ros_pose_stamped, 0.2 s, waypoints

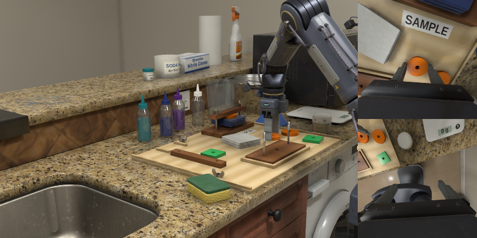R 314 -140 1125, 0 0 -100, 0 -100 0, 110. L 492 101 937, 0 0 -100, 36 -93 0, 54. Base. Camera -446 1192 1347, 77 -59 -24, -61 -79 -2
right_pose: {position: {x: 0.3142, y: -0.1398, z: 1.1250}, orientation: {x: 1.000, y: 0.000, z: -0.001, w: 0.000}}
right_gripper: {position: 0.1100}
left_pose: {position: {x: 0.4917, y: 0.1012, z: 0.9367}, orientation: {x: 0.983, y: 0.184, z: 0.002, w: 0.001}}
left_gripper: {position: 0.0544}
base: {forward: 0.0000, left: 0.0000, turn_left: 0.000}

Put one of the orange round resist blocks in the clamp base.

right_pose: {position: {x: 0.3142, y: -0.1398, z: 1.1251}, orientation: {x: 1.000, y: 0.000, z: -0.001, w: 0.000}}
left_pose: {position: {x: 0.4907, y: 0.1019, z: 0.9600}, orientation: {x: 0.983, y: 0.184, z: 0.001, w: 0.000}}
left_gripper: {position: 0.0447}
base: {forward: -0.0003, left: 0.0001, turn_left: 0.000}
